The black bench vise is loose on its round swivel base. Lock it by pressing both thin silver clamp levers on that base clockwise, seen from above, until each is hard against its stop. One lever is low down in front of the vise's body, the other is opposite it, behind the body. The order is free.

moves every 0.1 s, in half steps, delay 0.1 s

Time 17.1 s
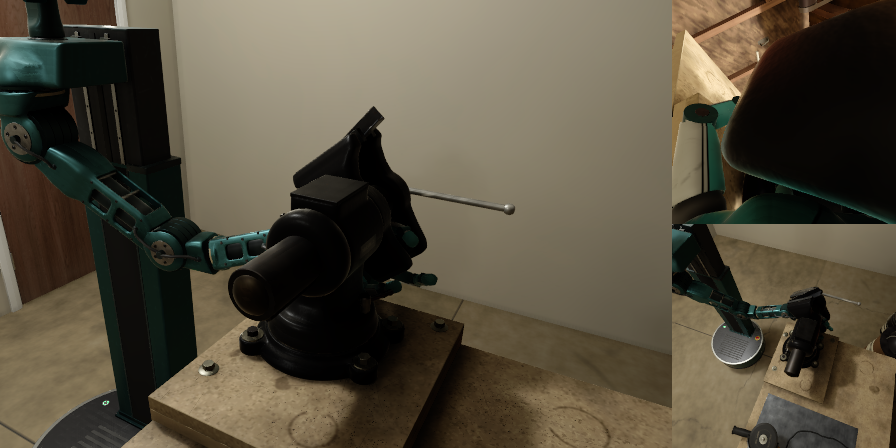C522 R531587417554470421424443469068t500457652i537521652m464521653e424606474

R493502497502510496500m493504499
R495502499501504497500
hold
Ri502501500m492504499
hold
Rt500498500i504502500m490506499
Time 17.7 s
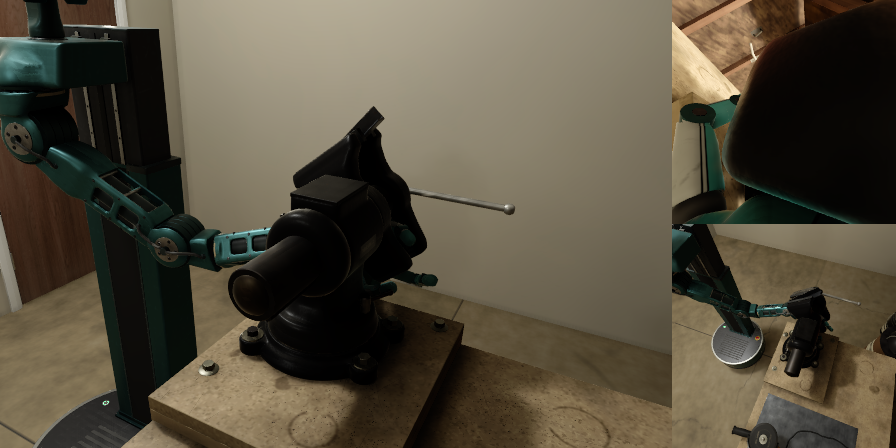C522 R531587417549469418420446473071t500455652i538522652m463521652e425605475

Rt500492500i510506500m484509499
R496502498t500490500i514508499m479512498
Ri516509499m478513498
R496502498499502498500i516509498m477513497
R498500497497502495500i516509498m476514496
R498498497497500495500i515508497m475515496
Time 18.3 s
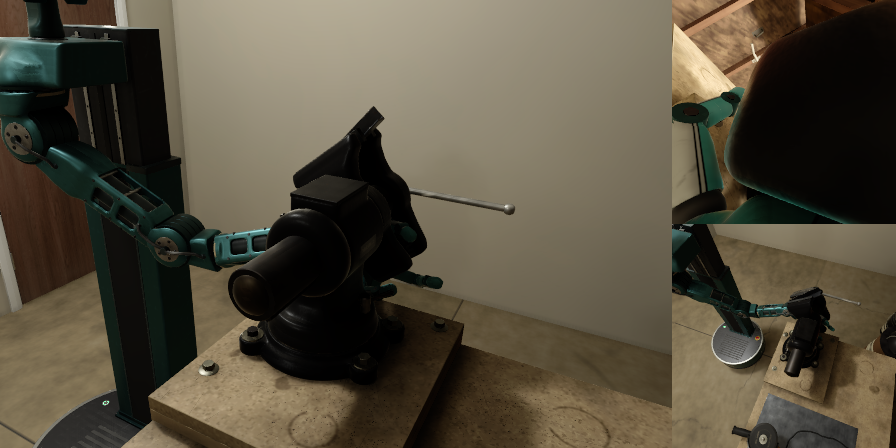C522 R531587417549470418420447471085t500445652i544526654m460523653e425605475

R500498496496498498500i514508497m474515495
R500498496493496497500i514508496m474515495
Rm475515495
hold
Rm477513495
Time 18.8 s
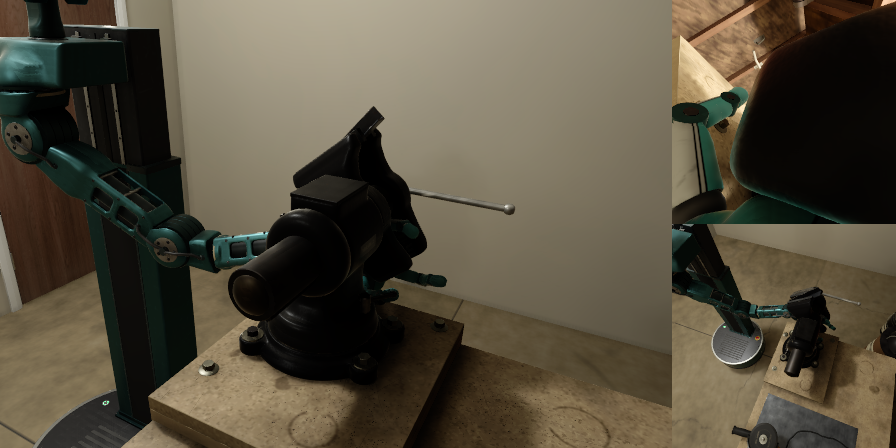C522 R533587417552469421420449468094t500445652i549528653m453527652e425605475

hold
R491496493
R492496491491508496500i510506496
R496496493489510493500m478513495
R497494495490506495500i508505497
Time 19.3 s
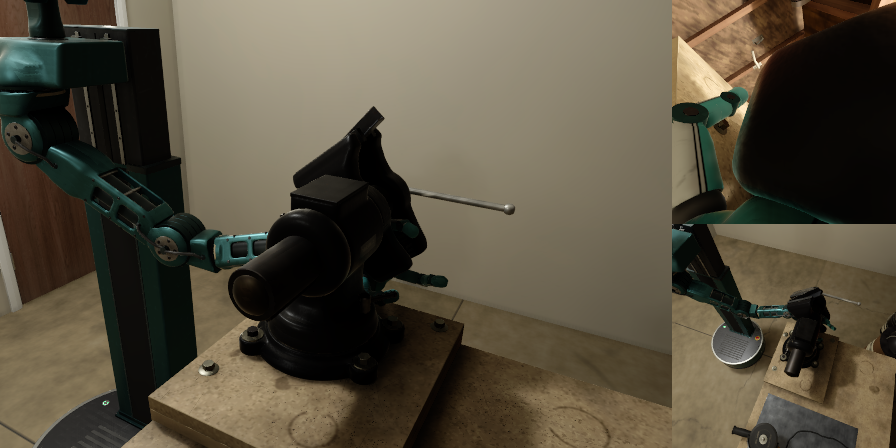C522 R533587417551467421419451469095t500445652i550529652m452528652e425604474

R496494498491504501500
Ri507504498
R494494494m481511496
Ri506503499m482510497
Rm483510497
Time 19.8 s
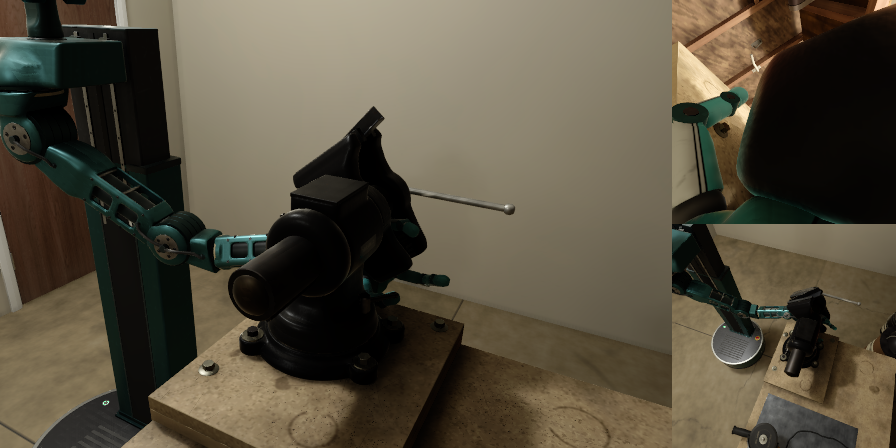C522 R534587417552466422419451467099t500445652i551529651m449530652e426603474

R491494493492508502500i505503499m484509497
R494494494493504504500i503502499
R498494497493498504500m486508497
R498492497491498505500i501501500m490506497
R497492495491498508500i500500501m496503498
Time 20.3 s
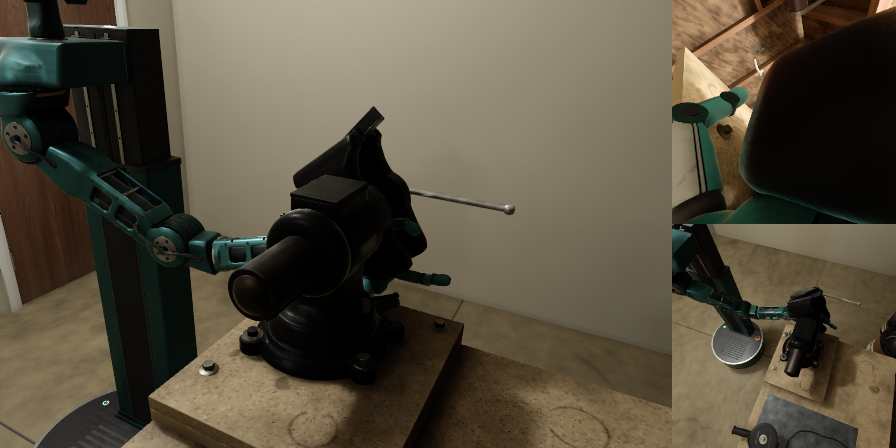C522 R534587418555466424421451464106t500445652i552530651m441534652e425604473

R499492494489496509500i499499501m498501499
R500490496489496509500i498499500m501500499
Ri498499500m502499500
Ri498499500m503498500
R498492497493500504500i498499500m503498500
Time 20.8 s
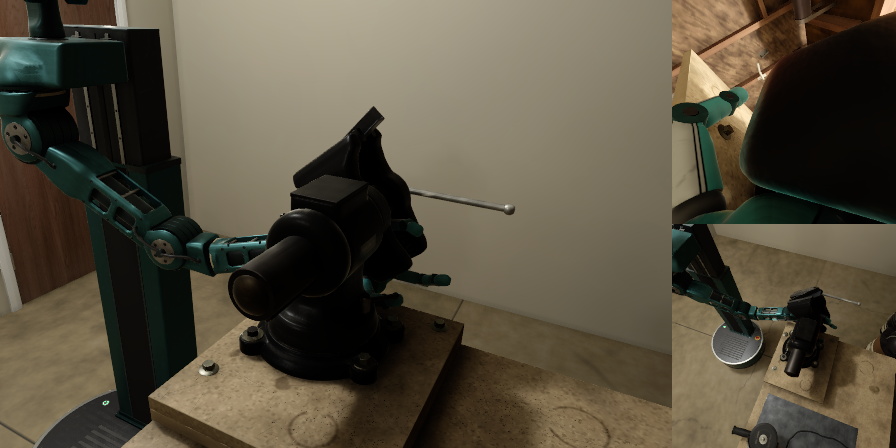C522 R535587418559466427423448463101t500445652i550529652m445532652e424605473

R498494497m503498500
Ri498499500m503498500
Rm503498500
hold
R497500499503504498500m502499499
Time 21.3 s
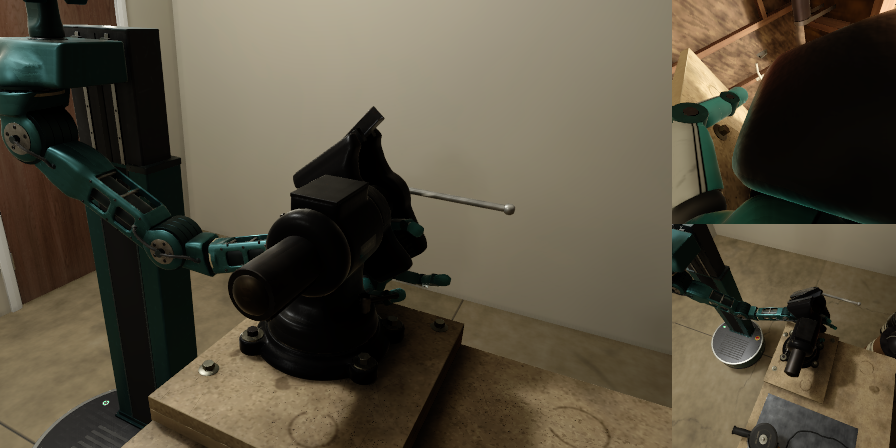C522 R535586417559465427424446464095t500445652i548528652m451529652e424605472

R494504501507508496500m501499500
R491504501506512494500
R490502499503514493500
R495498499499510494500
R497496499495506496500
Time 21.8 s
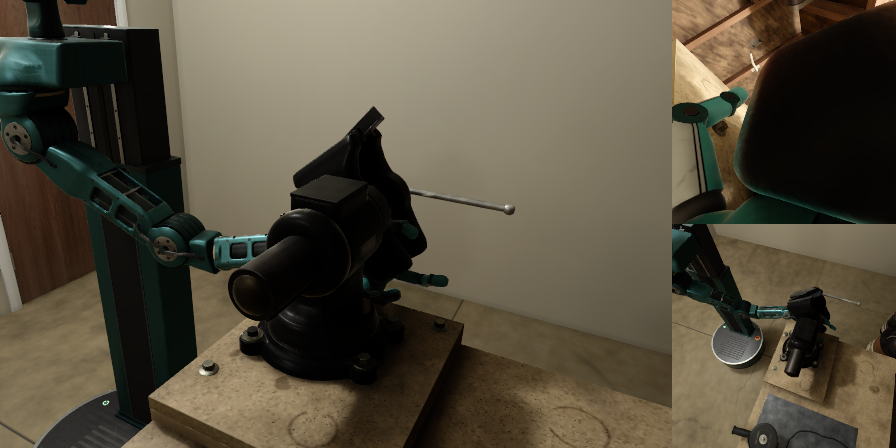C522 R533587417551465421419451469092t500445652i547527652m454527653e425604474

R497496499493506497500m497501499
R497496499493506497500i501501500
hold
Ri503502500m496502500
Rm495503500
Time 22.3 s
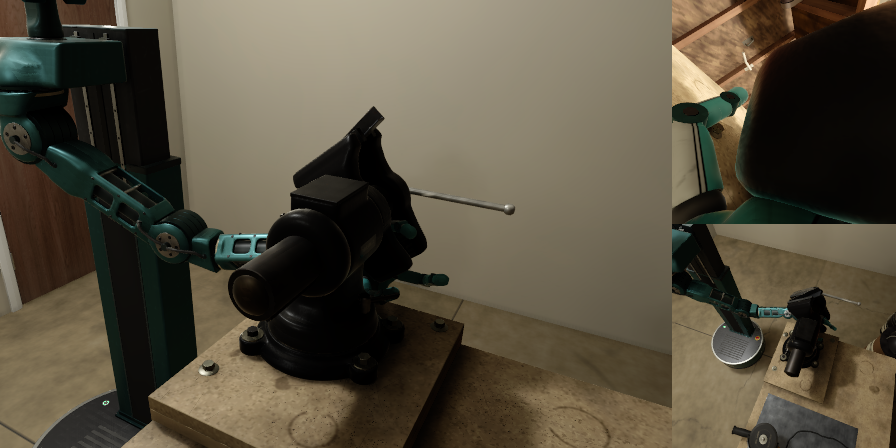C522 R533586417548462421416453472091t500445652i546527653m454526652e427602474

hold
R498498501496502500500t500498500i505503500m494504500
R501498497495500503500t500492500i511506499m488507499
R505496497495496508500t500492500i512507499m486508499
R505496497496494509500i511506498m486508498
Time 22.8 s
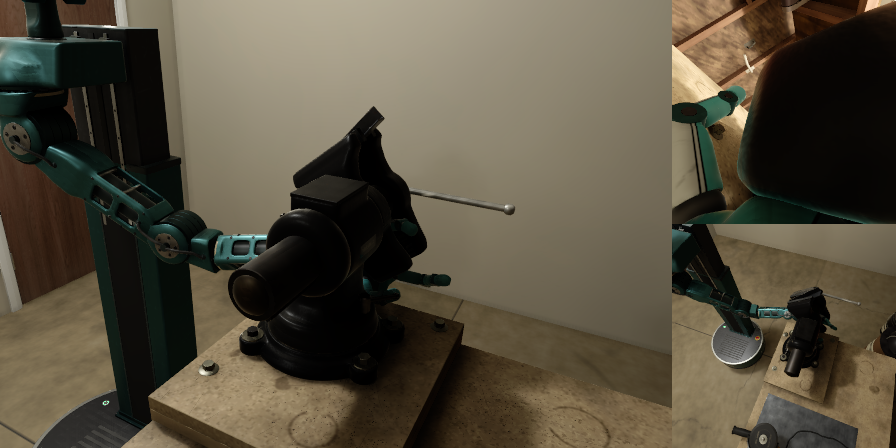C522 R533587417550462423418452471101t500440652i552530653m451528653e426602474

R504494495495494508500i509505498m486508498
R504492495493494509500
R504490495492492510500i505503499m489506497
R502490496i503501499
Ri500500499
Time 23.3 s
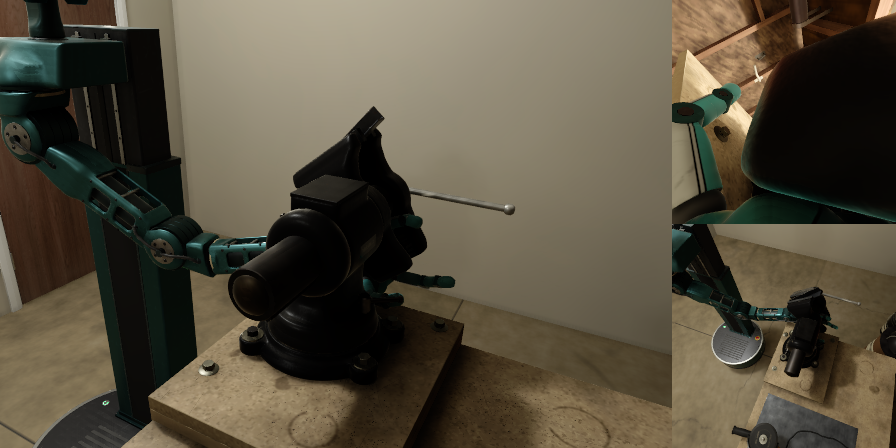C522 R535587418559463428424446464117t500437652i561535652m441534652e425604472

R498492497i499499500m495503498
Ri498499500m496502498
Rt500495500i503502500m492505498
R500494496497498507500t500489500i509505500m486508497
R502494499495492510500t500488500i511507500m483510497
R502494499495492510500i510506499m484509497
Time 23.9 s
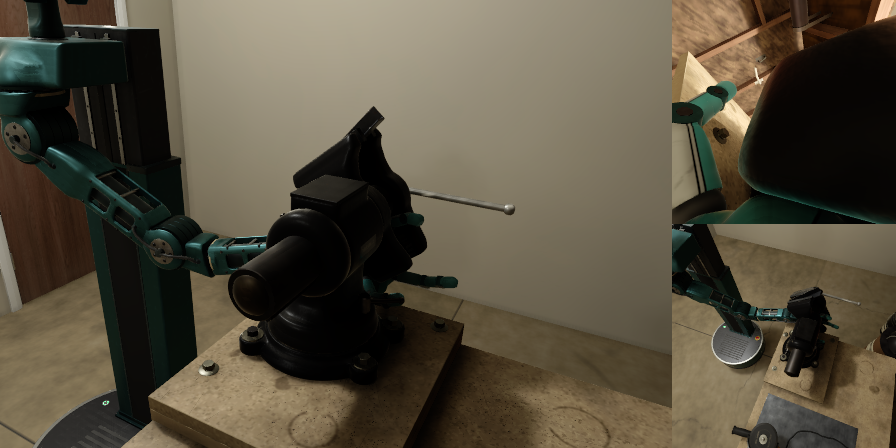C522 R536586418561463430425444464128t500429653i564537652m437536652e425604472

R499494498496492509500t500497500m489507497
R499496498495492508500m494503498
R499496498496494505500i501500500m498501499
R498496497498496504500i499499500m501500500
R498496497i498499501m503498501
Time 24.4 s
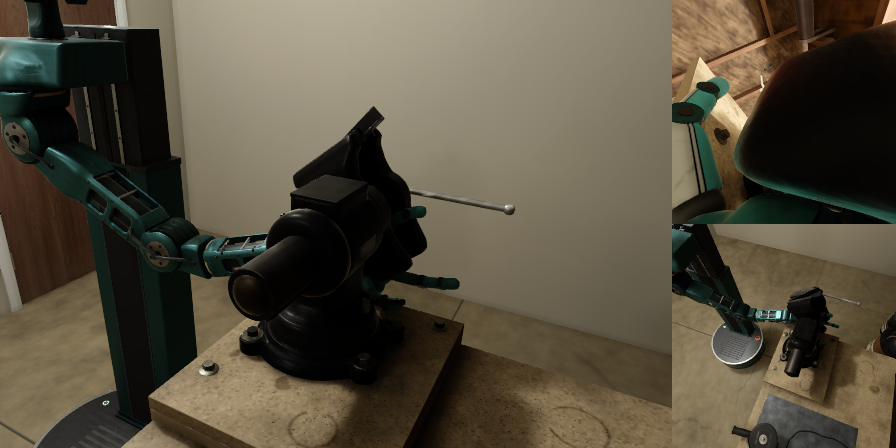C522 R537586418568465435431440460147t500424652i571541652m425543650e423605470

Ri497498501m505497502
Ri497498501m507496502
Rm508495503
Ri498499500m510494503
Rm511493503
Ri498499500m507496503
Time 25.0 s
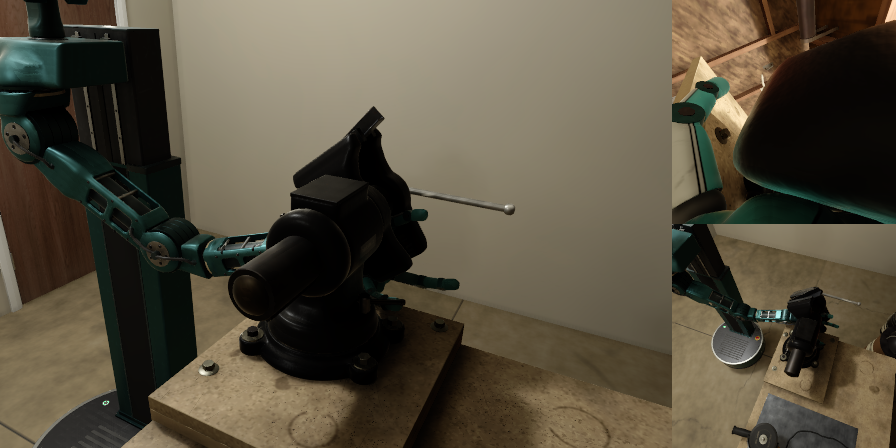C522 R537586418567466435431440460142t500424653i567538653m426543650e424605470

R497496499t500502500i496498500m505497502
R498496501i496498500
R499496498498498501500t500502500i496498500m504498502
R499494498498500501500t500502500i497498500
R496494498499502503500
R496492498
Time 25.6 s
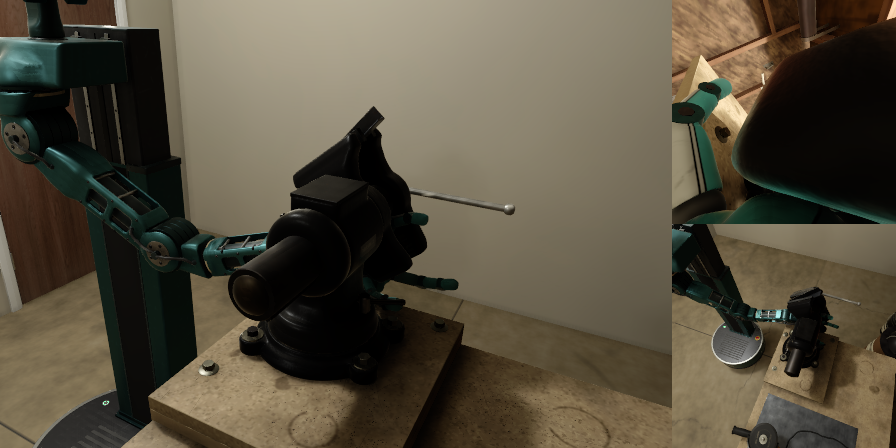C522 R536586418567466434431440460135t500427653i561535652m427542651e424605470

R497492499498500504500t500501500m502499501
Rt500502500
hold
Rt500502500
Rt500497500i499499500m503498501
Rt500504501i489494501m513493504
Rt500515502i477487501m525485506
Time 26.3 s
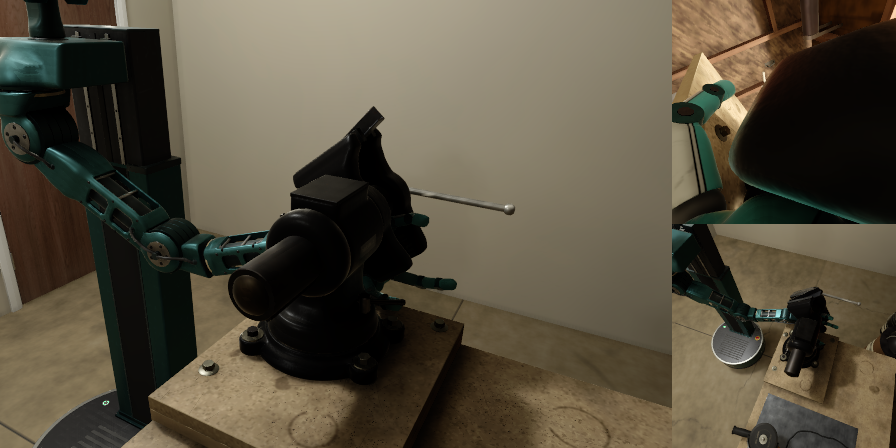C522 R536586418567468433431439460133t500430653i560535652m428542652e424605470

Rt500526501i467481498m539478505
Ri474485497
Rt500484498i519511499m501499499
R501490506496498500500t500479498m508495497
R502496508499496498500i527516500m510494497
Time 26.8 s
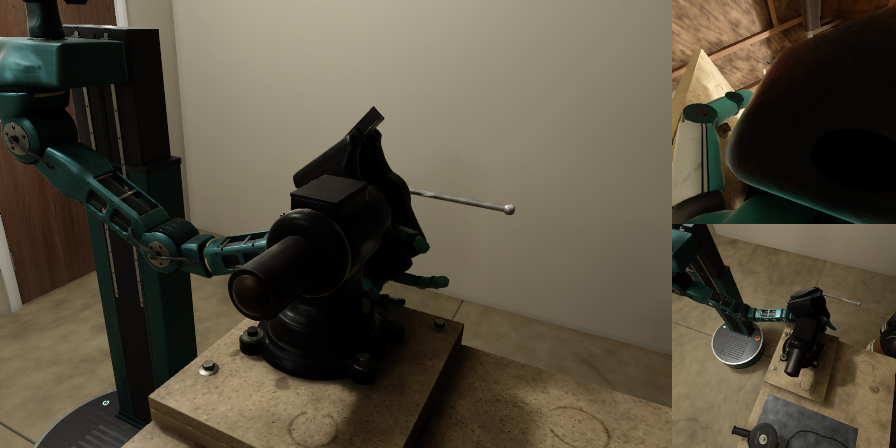C522 R536587417566469431431440460094t500448654i532519652m434538654e424605470

R499500505502498499500m513492498
R498502504m515491499
R496504505501500502500m517490499
R495504503m520489500
Rm522487500
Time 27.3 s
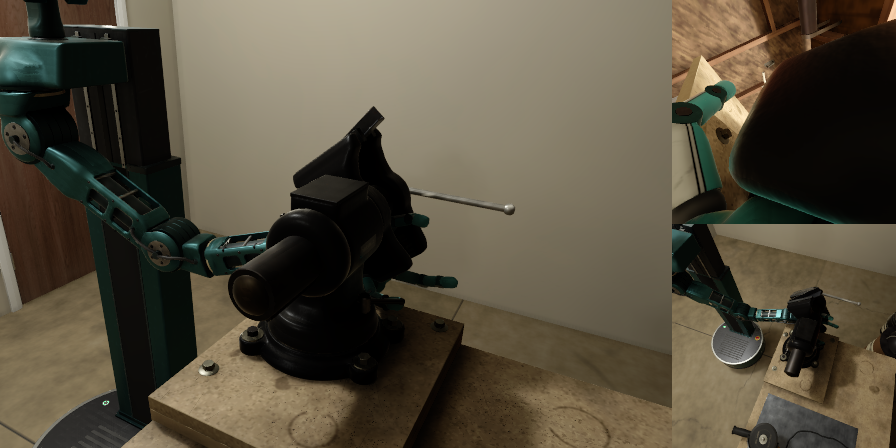C522 R537586418567467433430442459129t500431652i559534653m430540650e424605470

Rm524486500
Rm525485500
R494504501504502502500m526485500
R492504502507506503500m527484500
R490504503508506505500m528484500
R490502503509504504500m527484499
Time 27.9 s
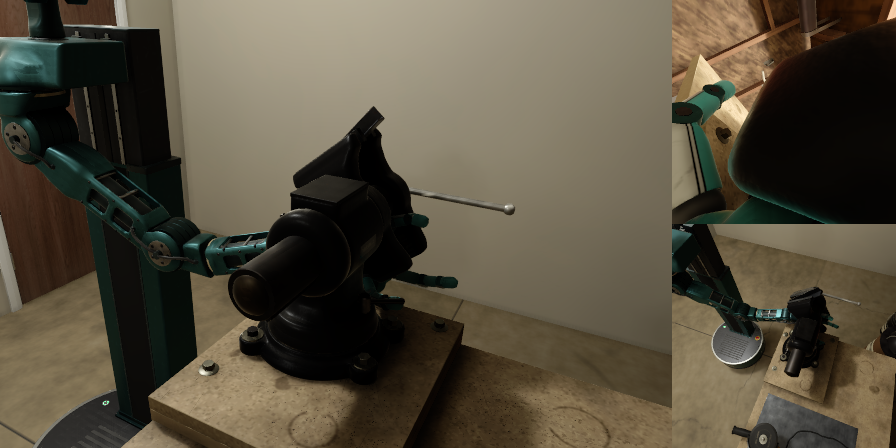C522 R536586418565468431429442460128t500430652i559534653m432539651e424605471

R490502503508504505500m527484499
hold
Rm527485498
hold
hold
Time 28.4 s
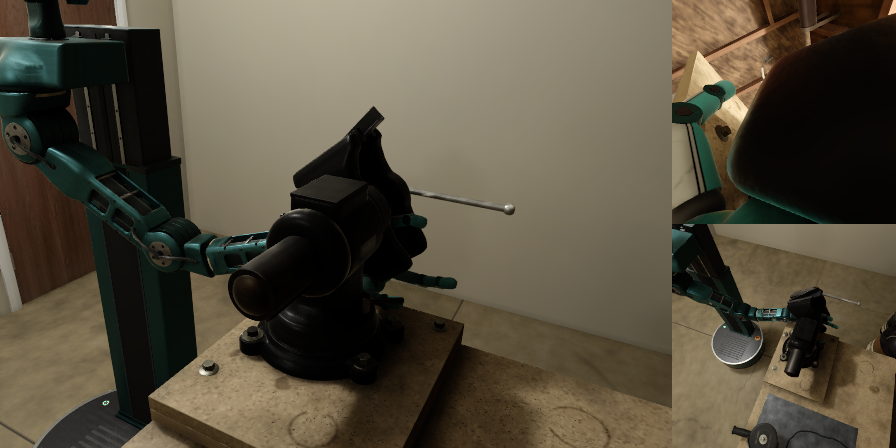C522 R536586417563468430428443461126t500431652i559534653m435538652e424605471

R495502503507500500500
R497502499508500493500
R500504496509498492500m527485498
R500506496512498493500
R500502496510498494500m520488499
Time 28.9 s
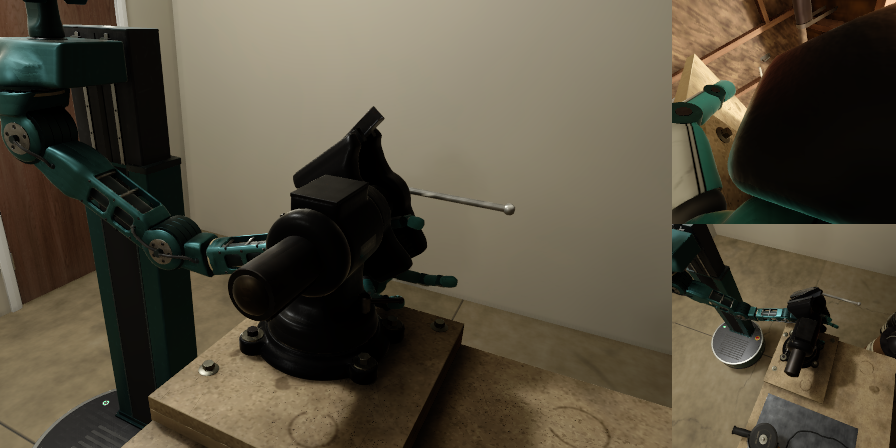C522 R535586417561466429425448459113t500431652i559534653m450529652e424604471

R501502495m490506501
Rm482510502
Rm484509501
Rm491505500
hold
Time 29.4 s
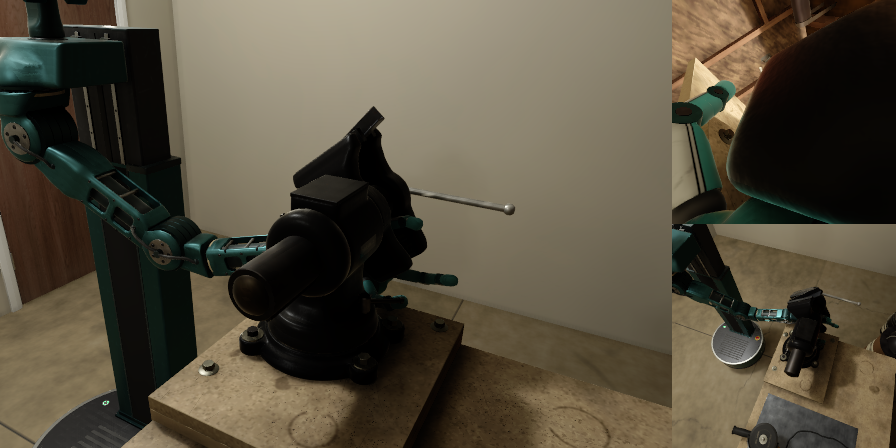C522 R536587417561466429424451458119t500431652i559534653m443533653e424604471

Rt500502500m499500500
R501498497501500506500t500505500i496498500m503498500
R500496500497502514500t500505500
R497494499495502515500t500502500i499500500m499500500
R499492498495502508500t500506501i492496501m507496501
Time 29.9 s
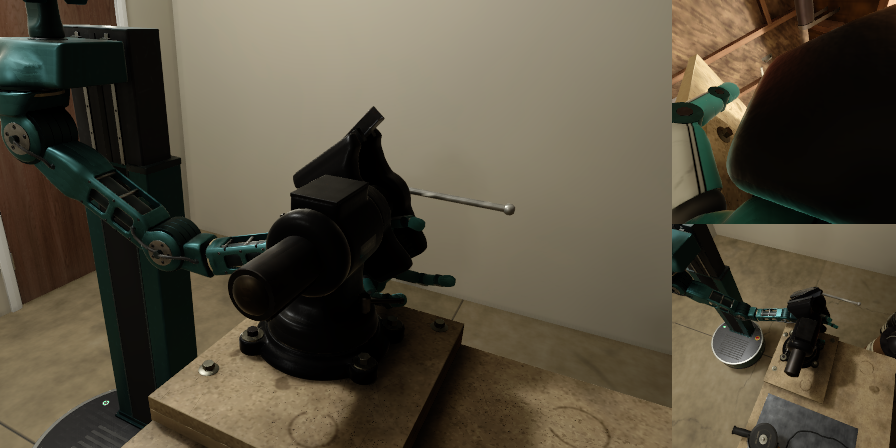C522 R536586418563467429427446460114t500435652i556532653m443533653e424605471

R500494496496504505500t500500501i499499500m502499500
R500496496497504502500t500503500i494496500m506497500
R500496496498502501500t500510500i486492500m514492500
Rt500499499i503502499m498501499
hold
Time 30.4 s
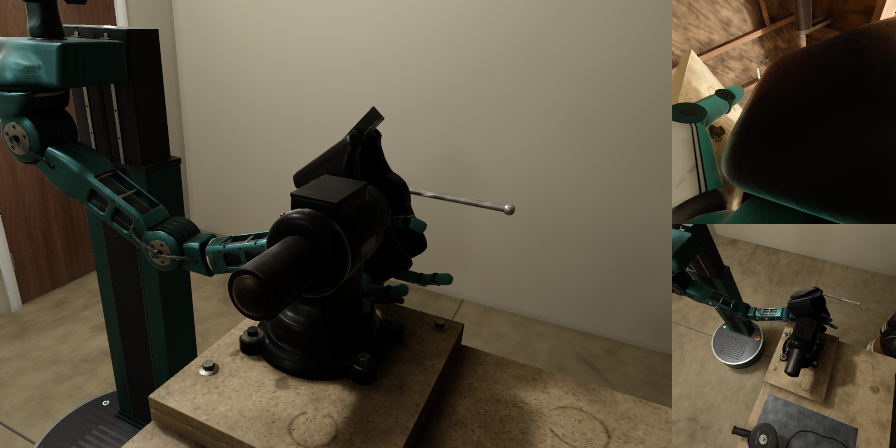C522 R535585418563465431427441464093t500443653i546526653m453527653e424605471

hold
hold
Rt500501500m499500500
R500498496501500502500t500495500i508505499m495503500
R501498495499500503500t500490500i515508499m488507500
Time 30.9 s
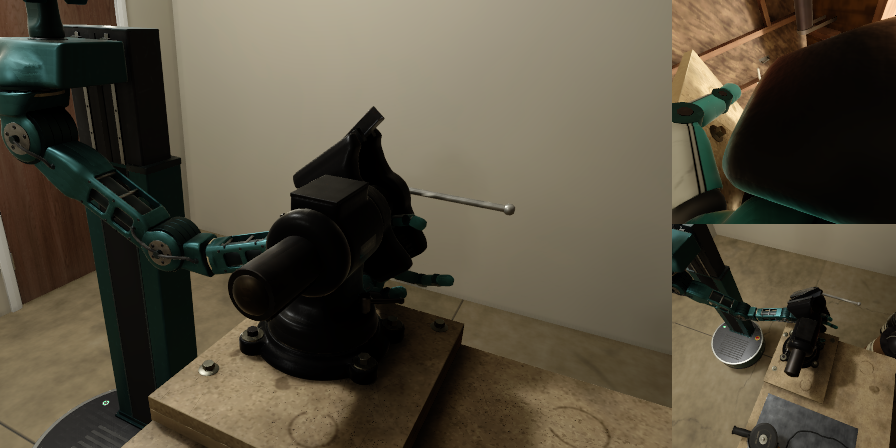C522 R535585417563465431428441463108t500437652i553531653m446531652e424605471

R501498495499500503500t500484500i521512498m482510499
R501498495499500503500t500486501i524514496m479512497
R501496495499500503500i520512494m479512495
R501498495501498502500t500495501i513507495m489507497
R501498495501498502500t500496499i505503497
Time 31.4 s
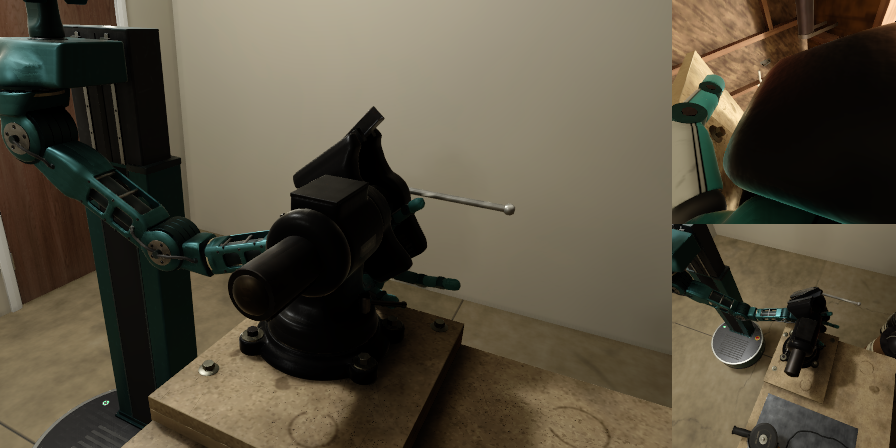C522 R536585418565465433430439463148t500418653i581547649m423545651e424605471

R501498495499496503500t500498499i501500499m499501499
R501498495499496503500i494497503m504498502
R500498493499496503500i493496504m507496503
R500496493497496502500i493496503m509495503
R501496495497494502500i494496502m510494504
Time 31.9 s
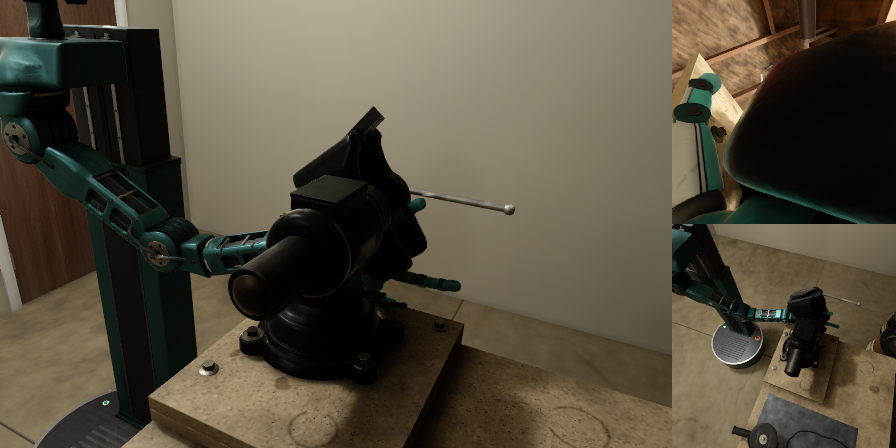C522 R536585417568466435432438462148t500415652i578545651m419547649e424605470

R500496496496494500500m511493504
R500496496494494501500m513493505
R499496494492494502500m514492506
R497494495492494502500m515491506
Rm516491506
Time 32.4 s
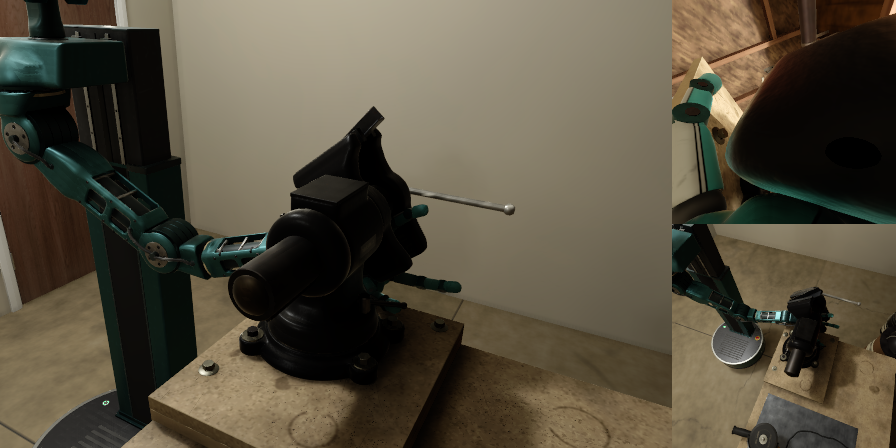C522 R537586417570466437433437460148t500416652i573542652m421546649e423605469

Rm517490506
Rm518490507
Rm519489507
Rm520488507
R501492497494496501500m520488507
R502494496m521488507
R503494498494496501500m521488507
R502494499
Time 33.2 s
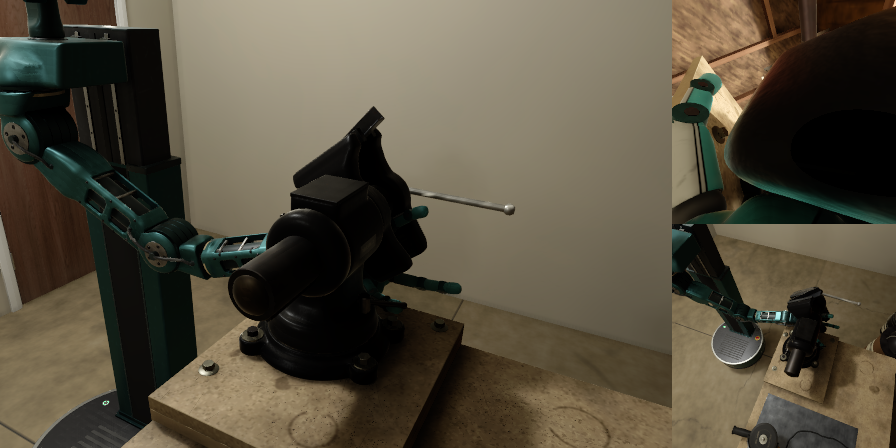C522 R537586417569466436433438460148t500416652i573542652m424544651e423604469

R499496503501496497500m521488506
R499500505509496495500m521488506
R498500508510496494500
R498500508509496495500
R500504504505498497500m504498501
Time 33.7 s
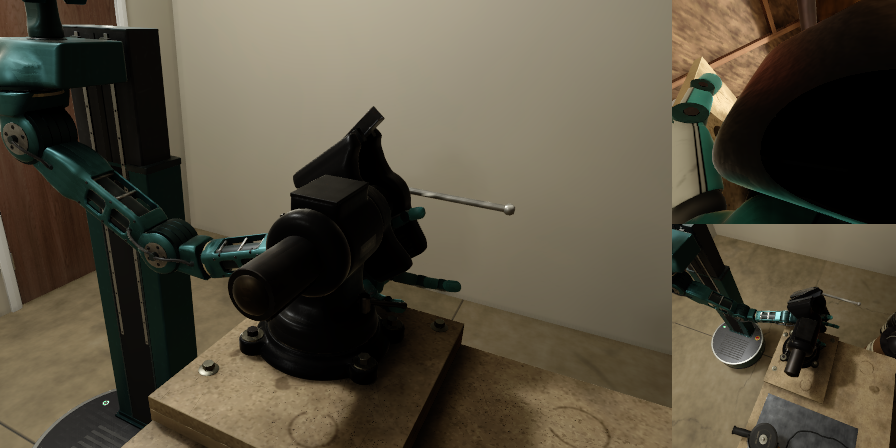C522 R536586417568467434430444456145t500416652i573542652m437537655e423605469

R500504500m488507497
Rm484509496
Rm487508496
R500502500
hold
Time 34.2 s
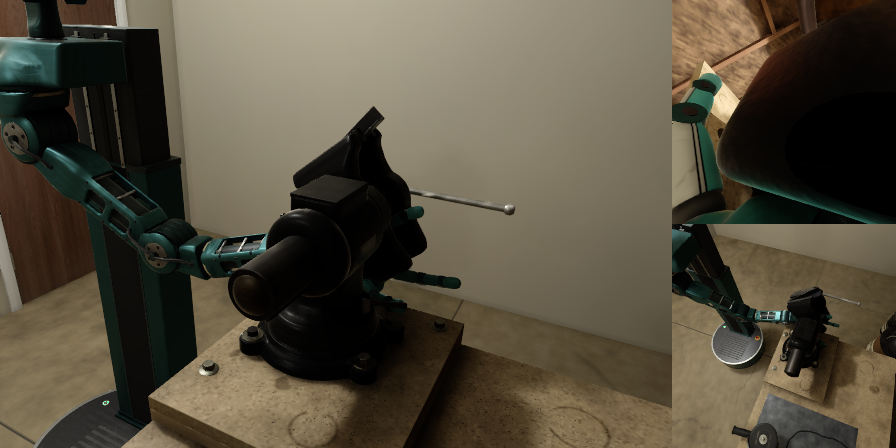C522 R536586417568468434430446454148t500416652i573542652m430540654e423605469

R502502499501494502500t500508500i494497500m504498499
R504502500500486504500t500514500i489494500m509495499
R507502500499482505500i489494500m510494500
R505502501499484505500t500508500i490494500m510494500
R503500501499490503500t500505500i489494500m511494500
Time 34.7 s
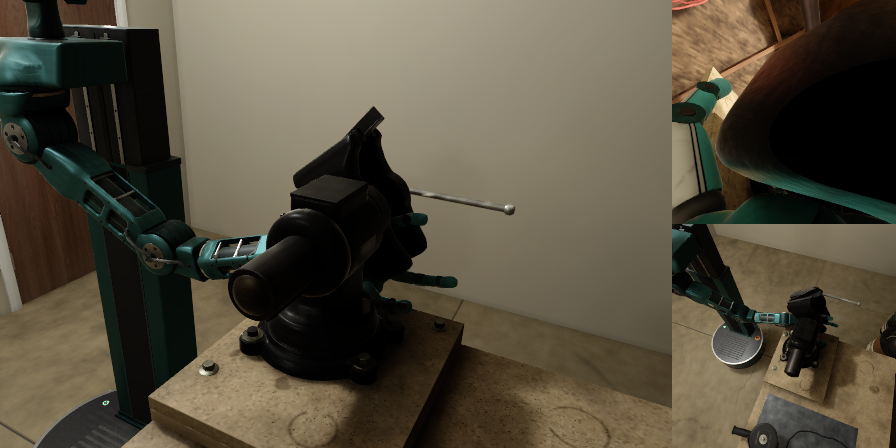C522 R537587418574470440435444449129t500428652i563537652m436537652e422605467

Rt500504500i489494500m510494500
Rt500505500i489494500m510494500
R500500500t500507500i489494500m510494500
Rt500508500i489494500m510494500
Rt500509500i489494500m510494500
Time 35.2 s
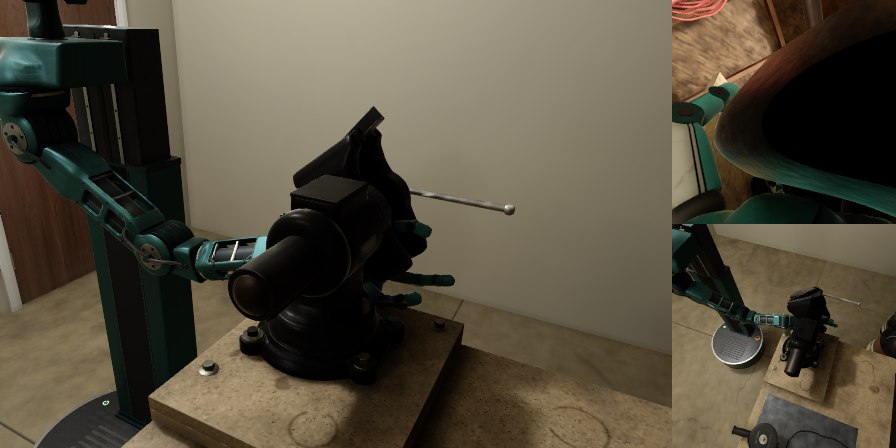C522 R538587418577471443438443446100t500436653i548528652m451528652e422604466

Rt500509500i490494500m510494500
Rt500509500i490494500m510494500
Rt500508500i490494500m510494500
Rt500511500i491495500m510494500
R500500500t500512500i496498500m505497500
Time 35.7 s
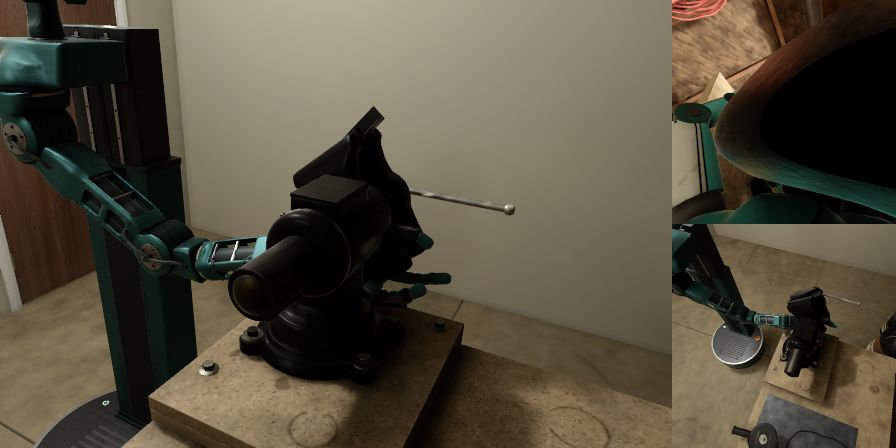C522 R538587418577471443438443446068t500450653i533519652m466520653e422604466

Rt500512500i497498500m504498500
Rt500509500i499500500m501500500
Rt500504499i492495498m509495498
Rt500501500i499500500m501499500
R497500502499500503500t500503499i498499499m502499499
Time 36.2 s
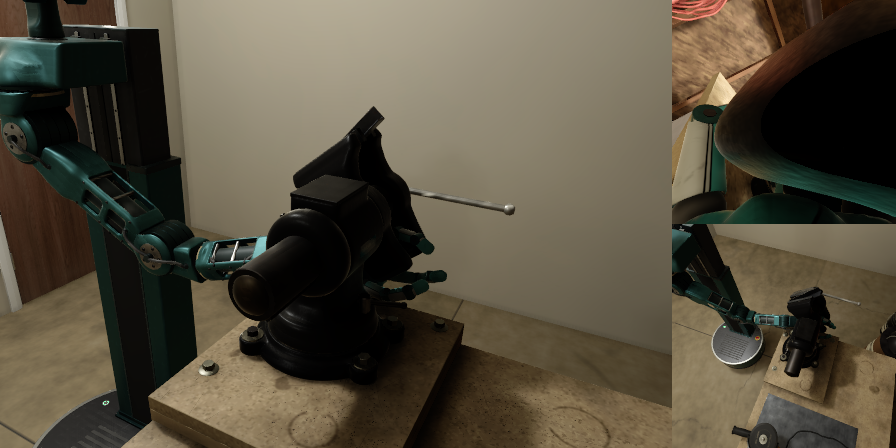C522 R538587418577471443438443446047t500465652i526515652m473516652e422604466

R491500505497500507500t500510498i492495497m508495497
R485500507496498509500t500502501i502501501m498501501
R484502508496494509500t500500501
R488502507498490508500
R494504506501488509500
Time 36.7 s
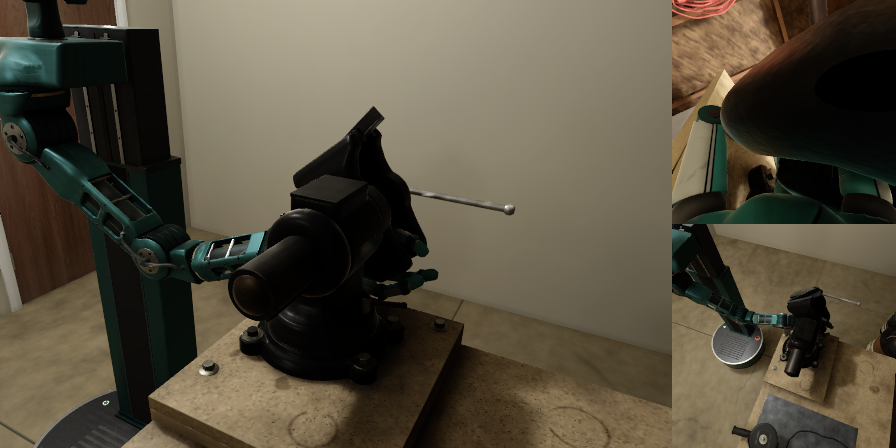C522 R535587419580474445443438446041t500470652i524514652m476514652e420607466

R497502507502486508500
R496504509508486505500
R496506509512490504500
R495508510514492503500
R491508512515494502500
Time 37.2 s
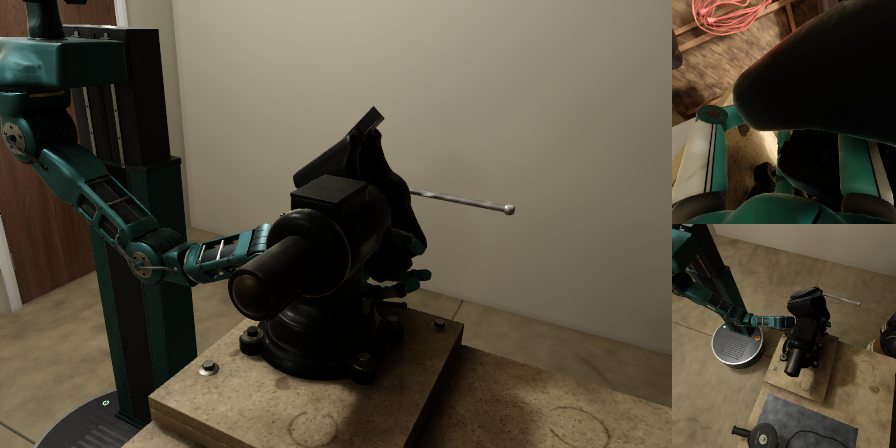C522 R534589422587482454454438437045t500469652i526515653m473515653e419608464

R489510513515498502500
R489508513517502501500
R489510513517504501500
R488508512516506500500
R487506513515508498500
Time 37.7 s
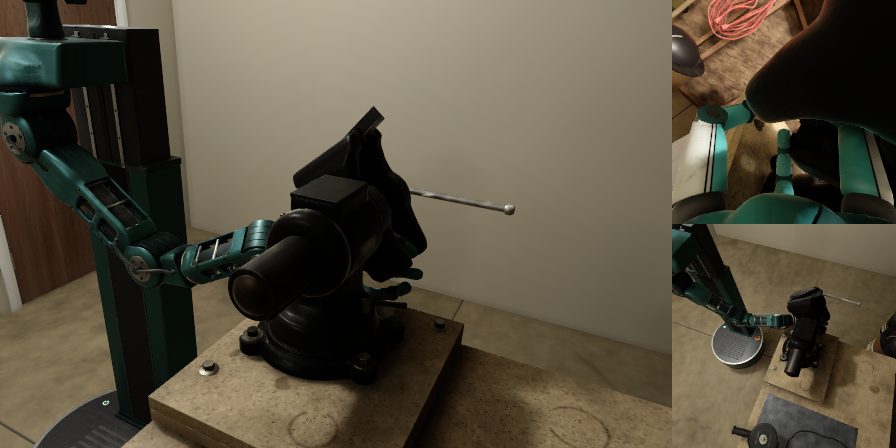C522 R532592425588491453455448427045t500469652i526515653m473515653e417611465

R485506514515508498500
R485506514513508499500
R483508515513510499500
R479506515512512500500
R474506518508510502500
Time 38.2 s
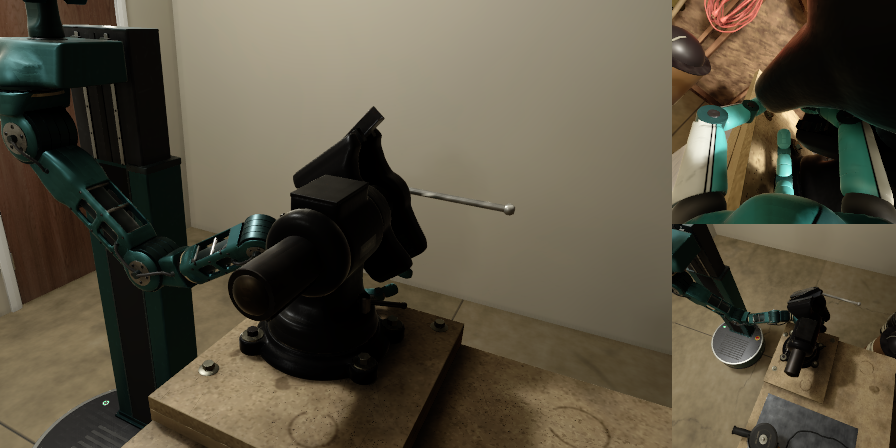C522 R527594428583497445449459425045t500469652i526515653m473515653e414615470

R462500523504506502500
R454496528499502503500
R448494534494498501500
R447494536488496500500
R448492534482500497500
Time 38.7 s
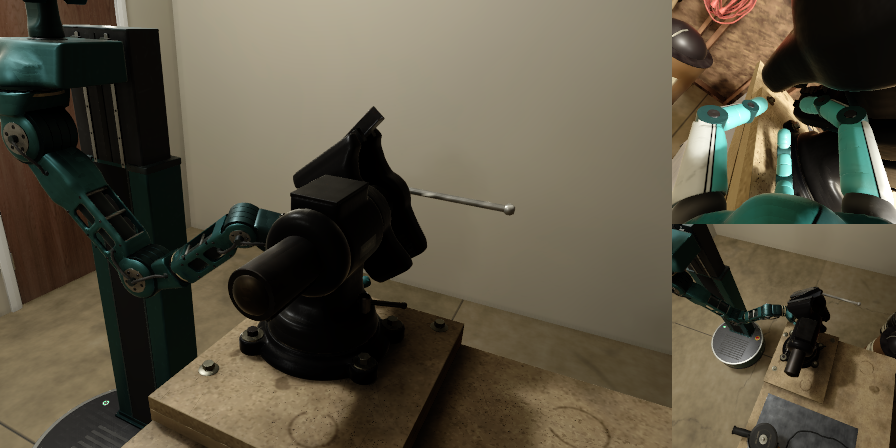C522 R516594436581500442447459426045t500469652i526515653m473515653e408623475

R454492528478504495500
R461496521479506496500
R471498513485504498500
R485498507493502500500
hold
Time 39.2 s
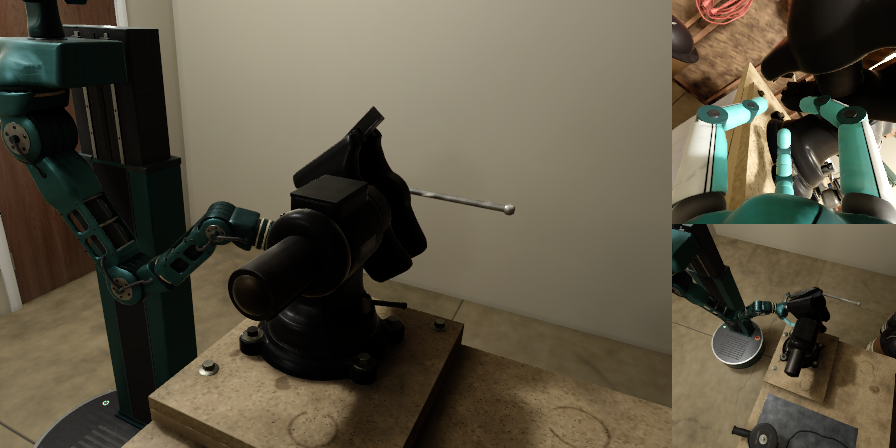C522 R505592442580488441444449435045t500469652i526515653m473515653e399630480

hold
R483498503504500502500
R462496507509500504500t500494500i506503500m494503500
R442496509518502506500t500488500i511506500m490506500
R431494509523502507500t500484500i514508500m486508500
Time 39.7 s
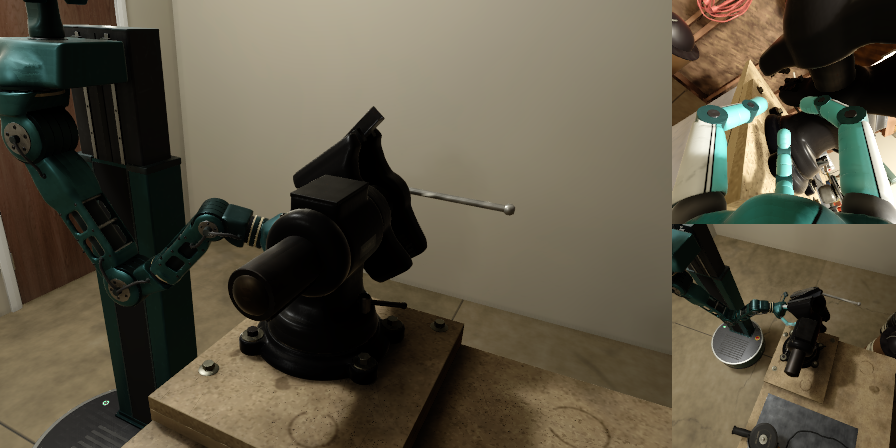C522 R500592443580490440445449434047t500468653i527516653m472516653e397632481

R420492506527502510500t500483500i516509500m484509500
R412492501532502511500t500482500i516509500m484509500
R414494493536502509500t500482500i517510500m483510500
R422494484536504509500t500482500i516509500m484509500
R432492473536504509500t500485500i516509499m484509499
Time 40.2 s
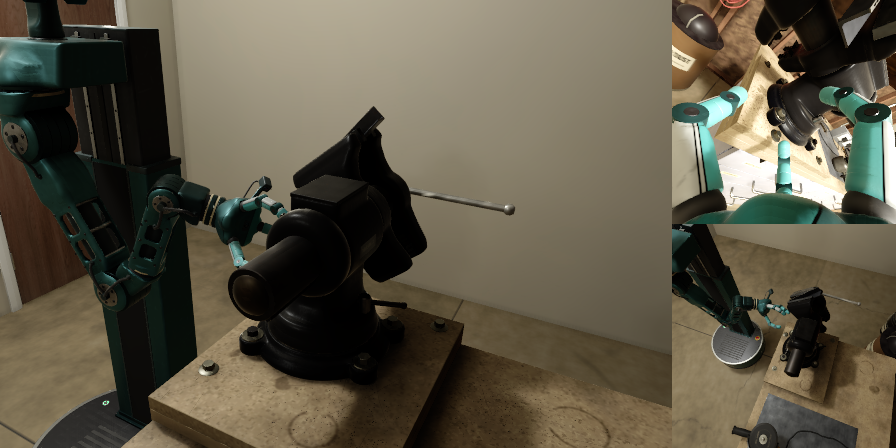C522 R478591445579513440447464423100t500441653i550529653m450529653e392634479

R442494465536504509500t500483499i516509499m484509499
R453494456535504507500t500486500i513508499m487508499
R463494450536506506500
R471496445537506508500
R478496441536506509500t500498499
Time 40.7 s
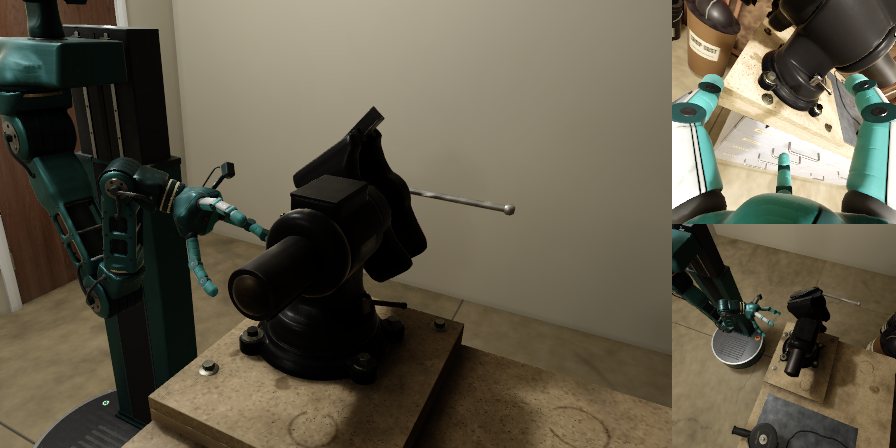C522 R463590435575538446446488417148t500417653i572542652m428542652e394629464

R484494435535508507500t500499499
R489494432533510508500
R494494431533510508500
R499494433532512511500
R500494434532514511500
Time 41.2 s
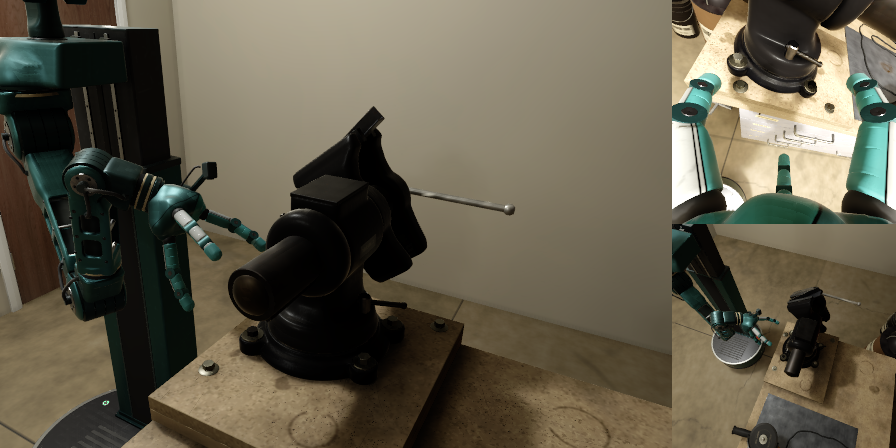C522 R459589418568560457440511421148t500415652i573542652m427542652e394618447

R501494436530514510500
R503494440528516511500
R503492442527518514500
R501492448525518515500
R499492452523520514500
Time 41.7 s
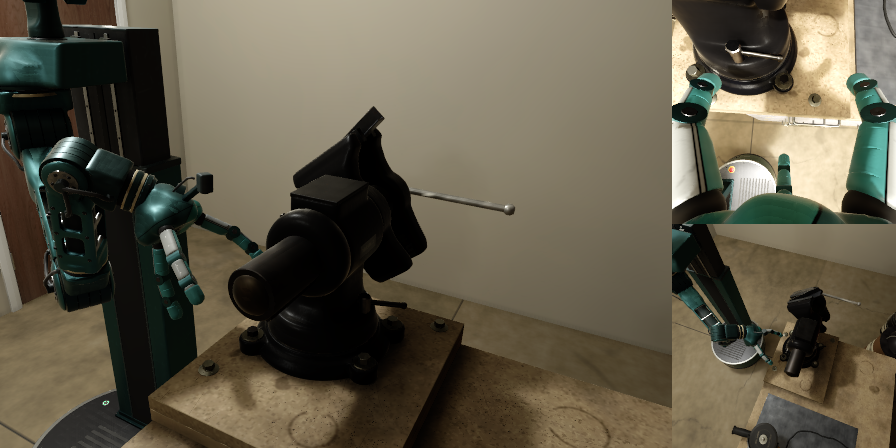C522 R459588401554578468427525436148t500415652i573542652m427542652e397605435

R497492460522520513500
R498492469518516510500
R498494478512512509500
R497496483509510507500
R498498492504506502500
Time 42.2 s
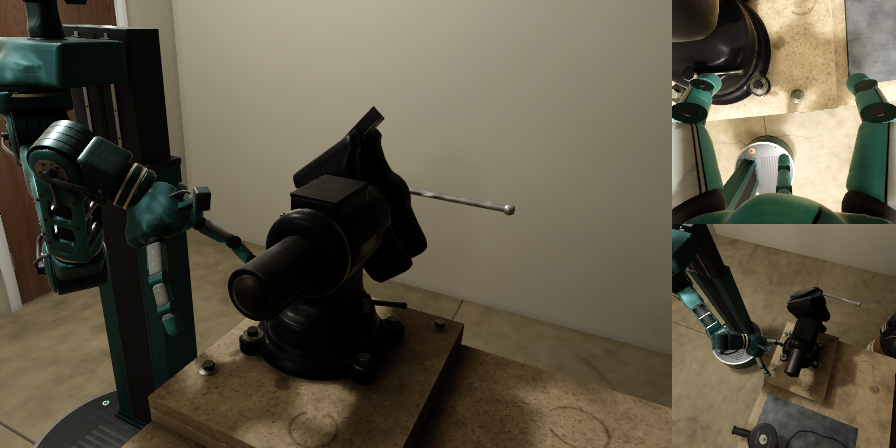C522 R458587391540589477415526454148t500415652i573542652m427542652e399593428

hold
hold
R513510494
R525522487
R527526486
